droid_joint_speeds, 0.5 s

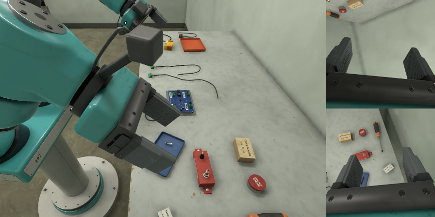R joints 3 8 125 -124 17 -75, 612 -300 364, 80 -7 -60, -4 -100 6, 73. L joints -15 9 118 99 -17 43, 540 151 332, 79 -13 -60, 40 85 34, 94. Camera 623 -451 565, -6 71 -70, 100 10 2

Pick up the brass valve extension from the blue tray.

[-0.28, 0.26, 0.24, 0.00, 0.54, 0.57, 0.34, 0.00, 0.00, 0.00, 0.00, 0.00, 0.00, 0.00]
